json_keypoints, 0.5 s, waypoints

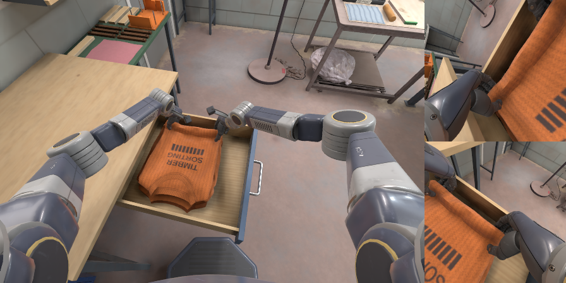R 585 -19 70, -25 33 -91, 97 2 -26, 29, tips 15 25 124, 21 69 125, 4 68 124, -13 69 121, -27 71 109. L 637 184 72, -13 33 -93, -88 39 26, 18, tips 16 -32 123, 21 -67 125, 4 -64 125, -12 -64 121, -28 -66 109. Base. Head 0 57. Camera 100 0 775, 54 0 -84, 0 -100 0
{"right": {"points": [614.7, -58.4, 178.9, 561.3, -19.0, 76.0, 608.6, -18.1, 63.4], "thumb": [15.0, 24.6, 124.5], "index": [21.1, 69.1, 125.4], "middle": [4.0, 68.2, 124.5], "ring": [-12.5, 69.1, 121.1], "little": [-27.4, 71.5, 108.8]}, "left": {"points": [652.9, 143.9, 184.2, 620.8, 191.2, 77.0, 654.1, 176.2, 67.1], "thumb": [15.5, -32.5, 123.0], "index": [21.1, -67.1, 124.7], "middle": [4.1, -63.6, 124.7], "ring": [-12.4, -63.8, 121.3], "little": [-27.9, -65.9, 109.3]}, "base": [0.0, 0.0, 0.000], "head": [-0.001, 0.999]}

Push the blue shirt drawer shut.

{"right": {"points": [625.2, -65.2, 224.7, 564.9, -26.6, 123.6, 624.4, -24.7, 107.6], "thumb": [14.9, 21.6, 124.5], "index": [21.1, 72.2, 125.4], "middle": [4.1, 84.0, 125.9], "ring": [-12.6, 80.3, 122.0], "little": [-27.4, 76.2, 108.8]}, "left": {"points": [656.4, 138.4, 227.0, 616.5, 189.2, 122.3, 664.6, 167.6, 107.7], "thumb": [15.2, -20.2, 124.4], "index": [21.1, -73.5, 124.9], "middle": [4.2, -73.4, 124.9], "ring": [-12.4, -73.5, 121.3], "little": [-27.9, -75.5, 109.4]}, "base": [0.6, 0.0, 0.000], "head": [-0.002, 0.996]}
